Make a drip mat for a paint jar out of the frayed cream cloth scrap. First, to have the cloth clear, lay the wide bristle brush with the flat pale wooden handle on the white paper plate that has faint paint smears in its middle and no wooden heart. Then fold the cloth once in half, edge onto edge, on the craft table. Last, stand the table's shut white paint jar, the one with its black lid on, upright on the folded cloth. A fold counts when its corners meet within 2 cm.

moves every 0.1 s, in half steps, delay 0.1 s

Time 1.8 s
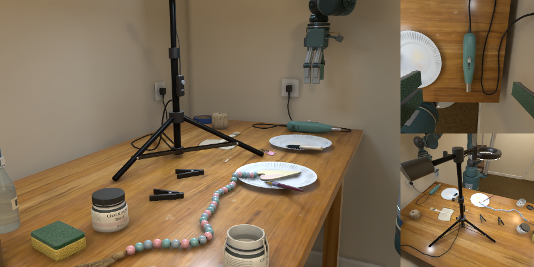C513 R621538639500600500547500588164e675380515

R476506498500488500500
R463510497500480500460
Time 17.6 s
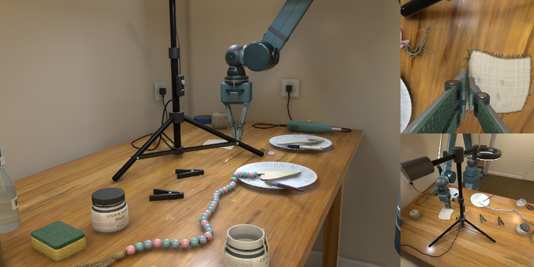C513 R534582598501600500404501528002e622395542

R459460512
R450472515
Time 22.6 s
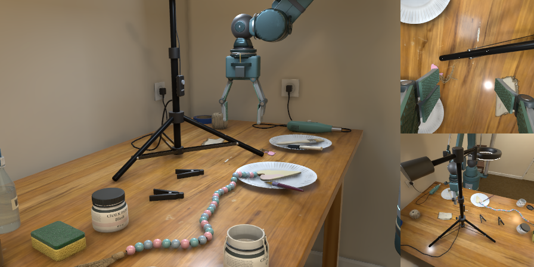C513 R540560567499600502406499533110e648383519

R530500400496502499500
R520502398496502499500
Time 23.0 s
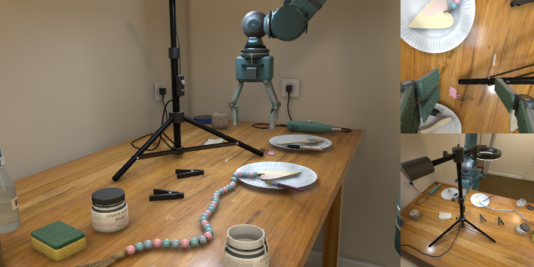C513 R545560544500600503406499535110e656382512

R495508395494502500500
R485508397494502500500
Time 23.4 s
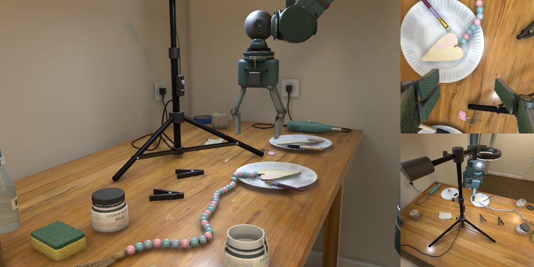C513 R542562521500600503407499537110e655382508

R462508402
R454508405493502501500
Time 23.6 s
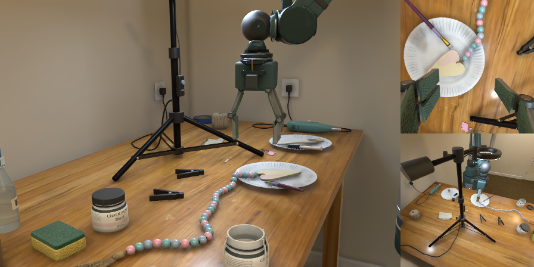C513 R538563510501600503408500538110e650382507

R447508406
R440506411494502500500
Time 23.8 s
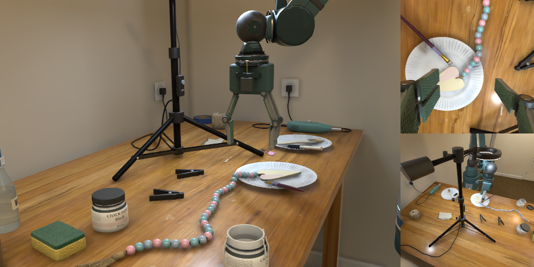C513 R533564499500600502408499539110e645383504

R434506413494504500500
R431504416
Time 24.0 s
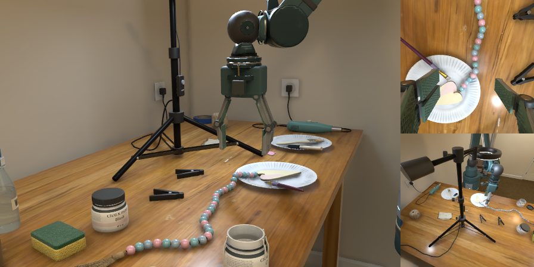C513 R526565490501600502408500540110e639385502

R427502420496502501500
R424500426496504501500
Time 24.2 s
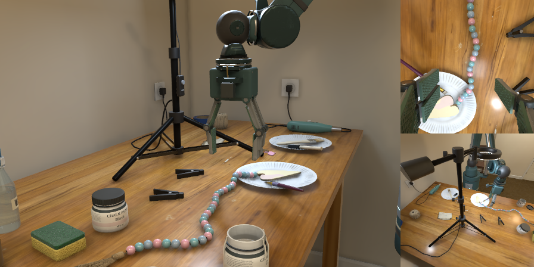C513 R518565481501600502409500541110e632387499

R420500427
R416498432496502501500
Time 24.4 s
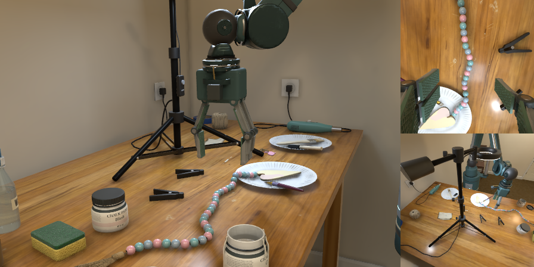C513 R510565473501600502409500542110e626390496

R413498434497502503500
R411496439497504503500
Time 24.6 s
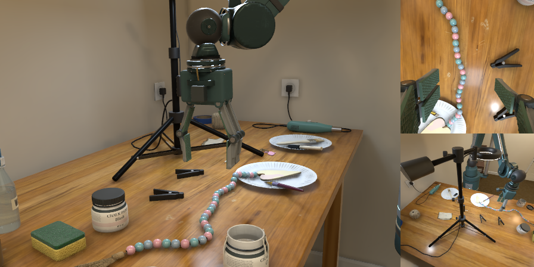C513 R500564466502600502410501543110e619393492

R410492440
R407492443496502504500
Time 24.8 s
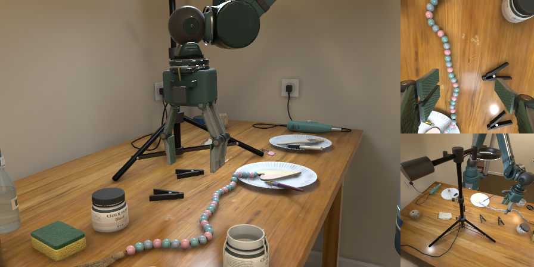C513 R491564459502600501410501544110e612396489

R406490444496502504500
R404488448497504503500
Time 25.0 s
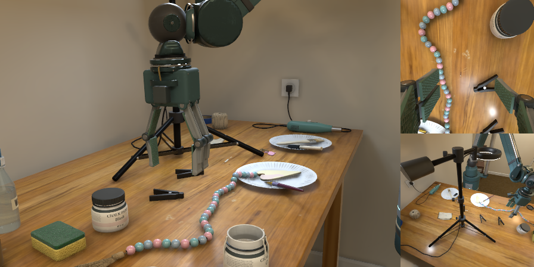C513 R481562453502600501411501545110e606400487

R404488451
R404488454499502504500
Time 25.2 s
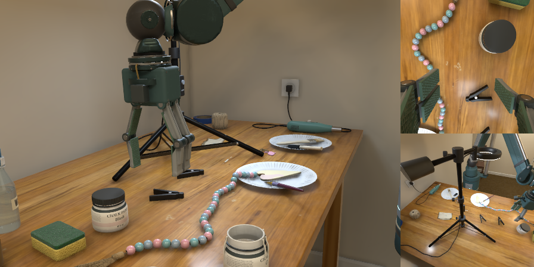C513 R470561447502600501411501546110e599405484

R406488456499502504500
R417496461499502504500
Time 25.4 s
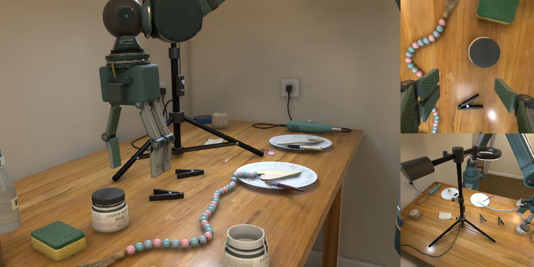C513 R460559442502600501412501547110e593410481

R434508470499502504500
R461516483497502506500
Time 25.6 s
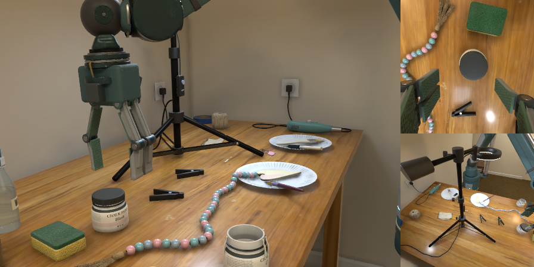C513 R453560439502600501412501548110e588414479

R482520493
R493512499
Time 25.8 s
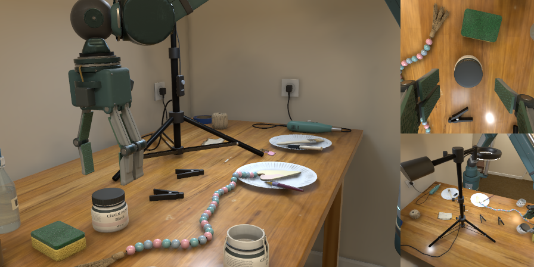C513 R451562438501600500412501548110e586415479

hold
hold
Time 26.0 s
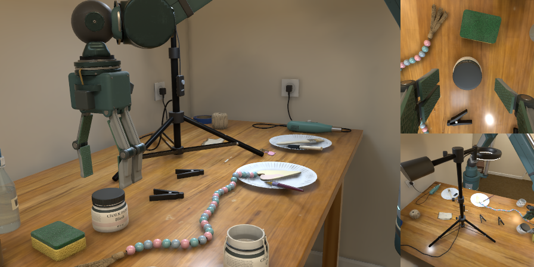C513 R450563438500600500412500548110e586415479

hold
R500506500
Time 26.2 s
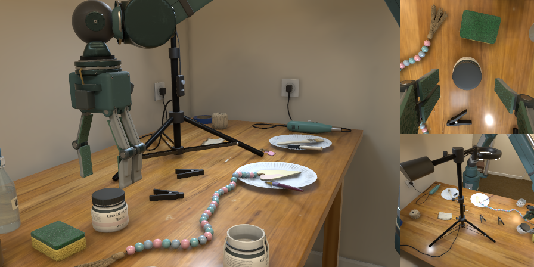C513 R450563438500600500412500548110e586415479

R499516499
R497530494
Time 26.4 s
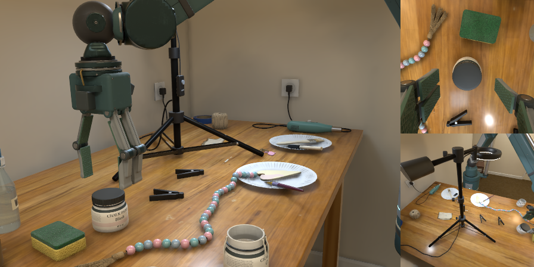C513 R450564438500600500412500548110e585416479

R496542493
R497554494
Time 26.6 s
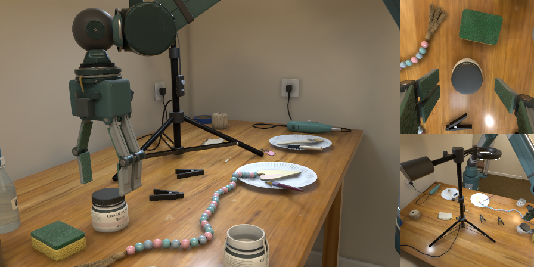C513 R450569437500600500412500548110e583418478

R499558496
R500550497
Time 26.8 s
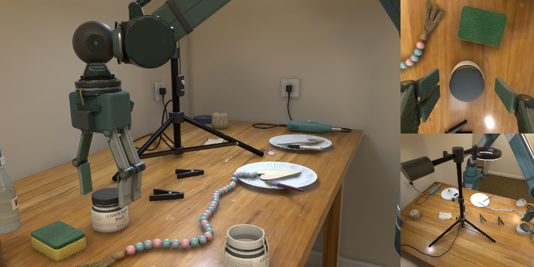C513 R450576436500600500412500548110e581421477

R500538500
R500528500
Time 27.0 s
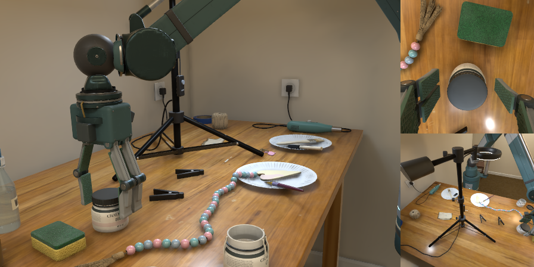C513 R450580436500600500412500548110e579423476

R500518500
R500506500
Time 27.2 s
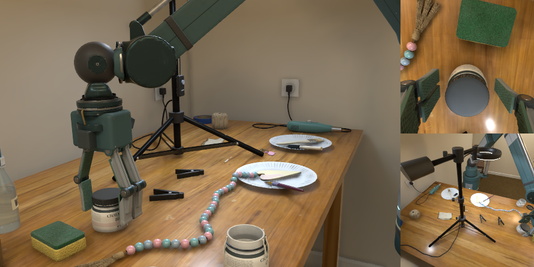C513 R450582436500600500412500548110e578424476

hold
R500500500500500500460
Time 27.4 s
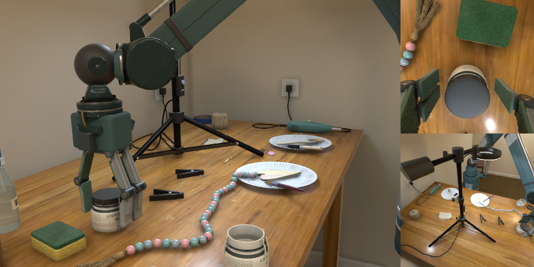C513 R450583436500600500412500548110e578424476

R500500500500500500460
R500500500500500500460
R500500500500500500460
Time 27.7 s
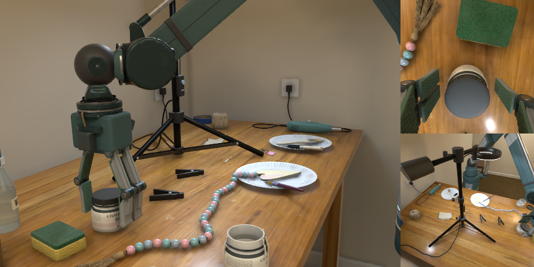C513 R450583436500600500412500548101e578424476

R500500500500500500468
hold
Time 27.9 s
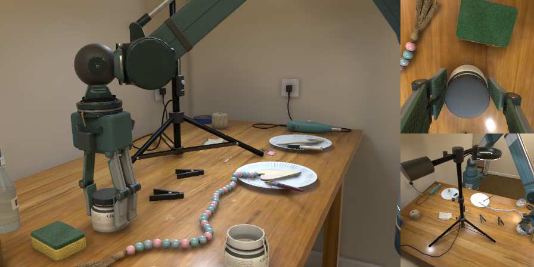C513 R450583436500600500412500548072e578424476

hold
hold
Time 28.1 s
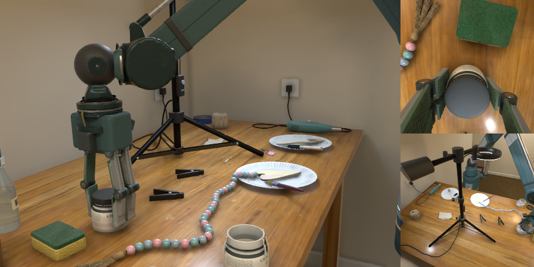C513 R450583436500600500412500548072e578424476

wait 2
R500490500
R500476500
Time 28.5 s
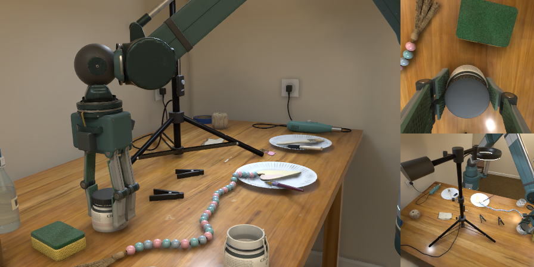C513 R450583436500600500412500548072e578423476

R503452503
R510434504
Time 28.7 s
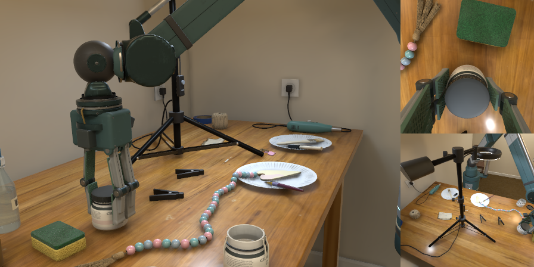C513 R450579436500600500412500548072e580421476

R535430516
R561440530500498500500
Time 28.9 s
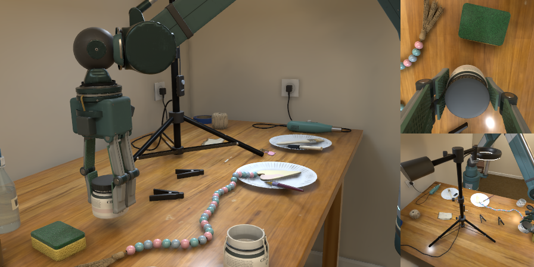C513 R451571437500600500412500548072e585416478

R582464540
R592490544501498499500
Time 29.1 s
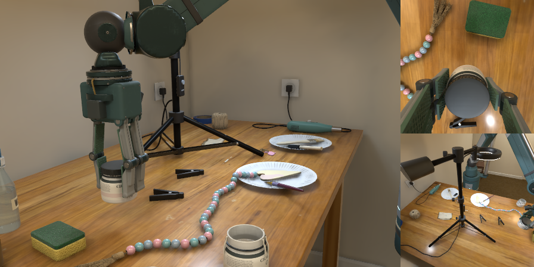C513 R459565441499600499412499547072e593409481

R593498549
R593498552501498496500
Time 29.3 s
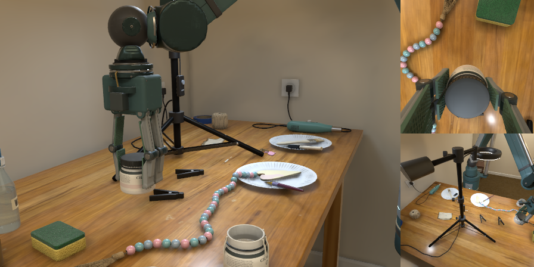C513 R470565446498600500412498547072e601403484

R593498552501496496500
R592498553
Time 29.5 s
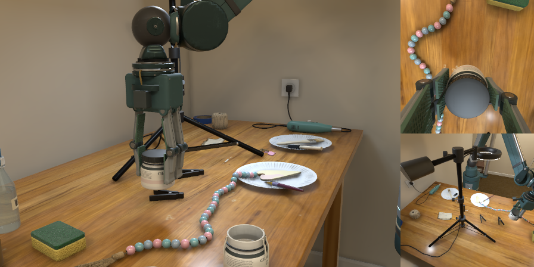C513 R480565452498600499411499546072e608399487

R589496559501498496500
R587496560
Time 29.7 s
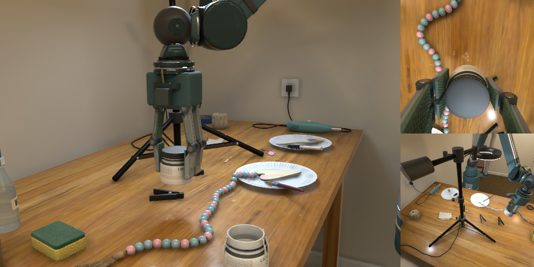C513 R491565458498600499411499545072e615395491

R586496561501498496500
R584496566503496497500
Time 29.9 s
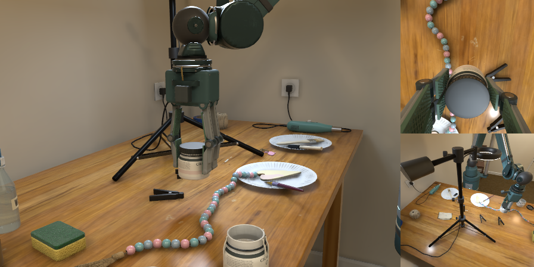C513 R500564465499600499410499544072e623391494

R582494568
R580494570503498497500
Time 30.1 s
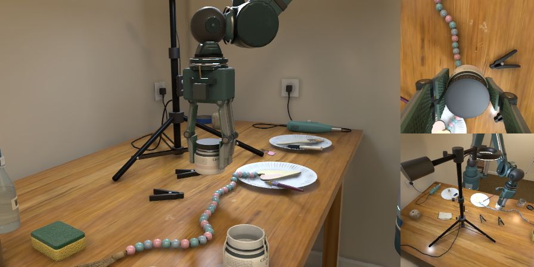C513 R510564472499600499410499543072e630388497

R577494573
R573494577503498497500
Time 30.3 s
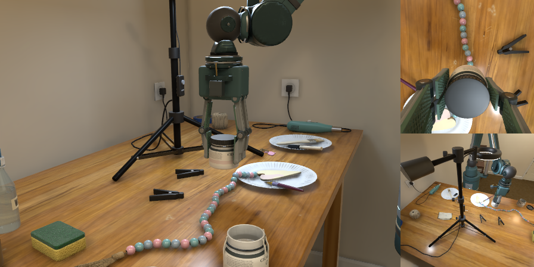C513 R519563480499600499409499542072e638386500

R570492580
R566492581504498496500
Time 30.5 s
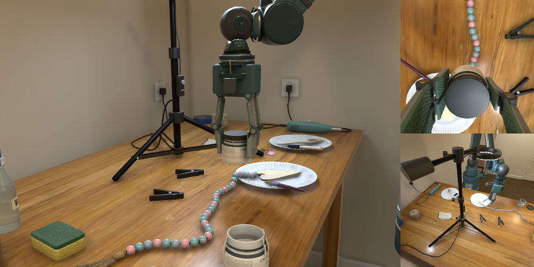C513 R527562489499600498409500541072e645384503

R560492587
R556494591504498499500
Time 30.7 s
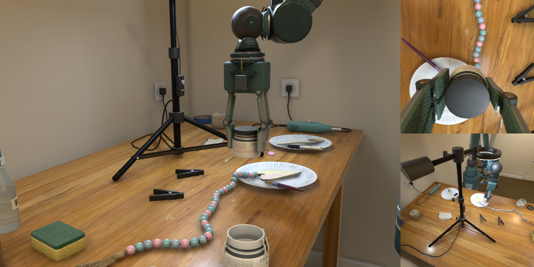C513 R534561498499600498409500541072e651382505

R553494594504496499500
R547492596
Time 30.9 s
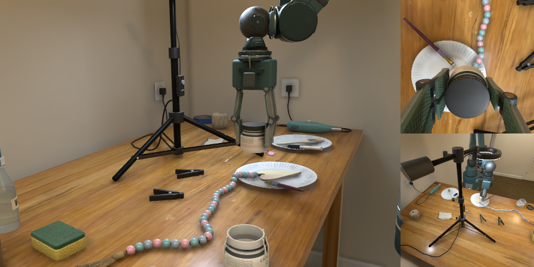C513 R541561508499600498408500540072e657381507

R539492599506498497500
R530494602
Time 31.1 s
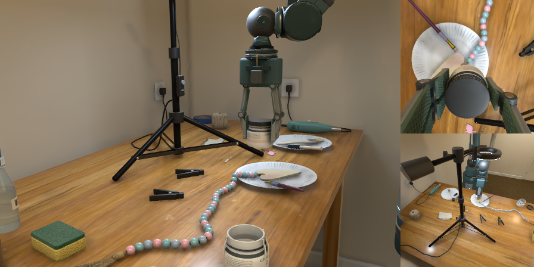C513 R546560519499600498408500539072e661381509

R522496605506498497500
R512496606
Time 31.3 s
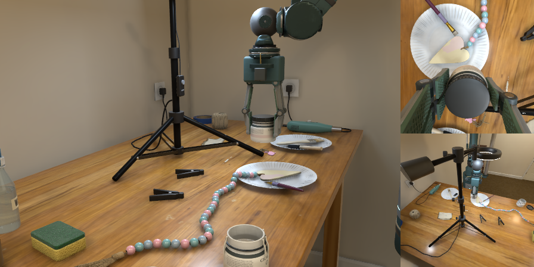C513 R549559530500600498408500538072e662381510

R502496607507498499500
R491498607
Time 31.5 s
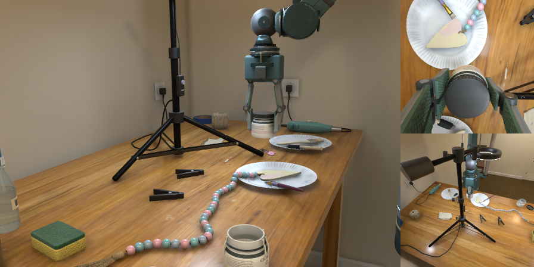C513 R550559542500600497407501537072e661381512

R481500606507498499500
R471500604
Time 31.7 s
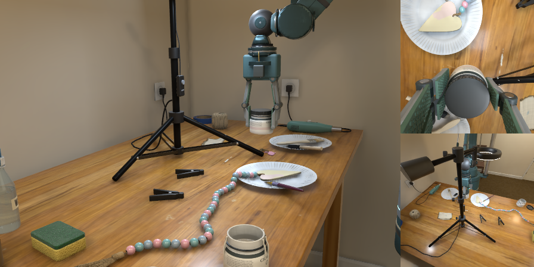C513 R549559554500600498407500536072e657382515

R461502603504498499500
R453504600
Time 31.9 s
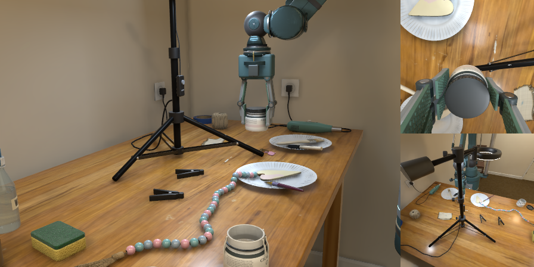C513 R546559565500600498407501536072e651383519

R444506594506498500500
R439508589506496500500
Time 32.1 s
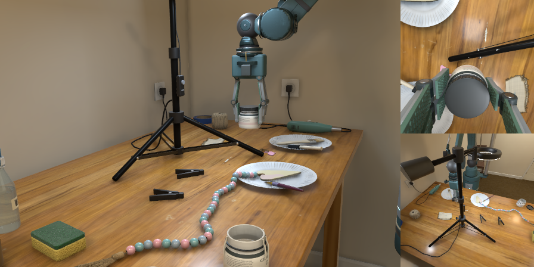C513 R541560576501600498406501535072e644385524

R432510584
R427512583504498501500
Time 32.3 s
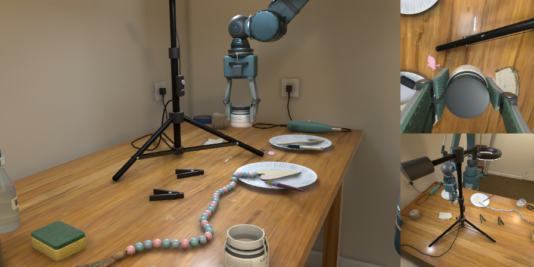C513 R534561586501600499406502534072e636388530

R423514576503498503500
R423520570503498503500
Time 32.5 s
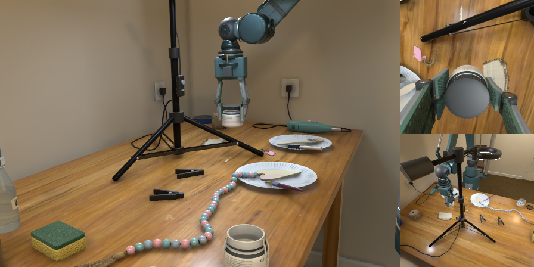C513 R526562594501600499406502533072e629391535

R439536555
R460548537
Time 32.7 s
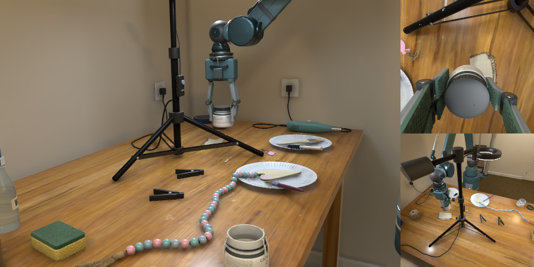C513 R518565602501600499405502532072e622395540

R480542517503498503500
R491528506
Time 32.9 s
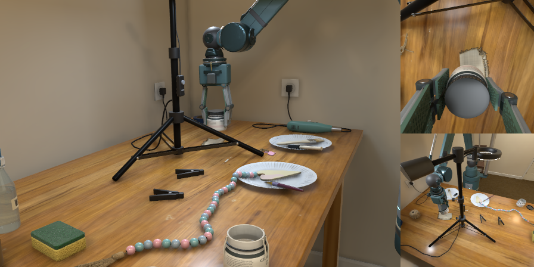C513 R515571605501600499405501532072e617398543

R497512500
hold
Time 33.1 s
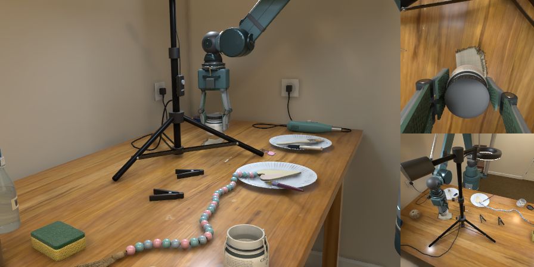C513 R514573605500600500405500531072e617398543

R500498500
hold
